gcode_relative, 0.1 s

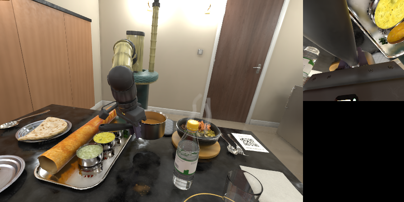R 674 215 94, -24 17 -96, -58 -82 0, 25. Camera 1145 326 391, -94 -12 -32, -15 99 8

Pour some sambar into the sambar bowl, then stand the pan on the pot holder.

G91 G1 X0.4 Y-0.9 Z-0.1 A0.0 B0.0 C0.0 S0.3
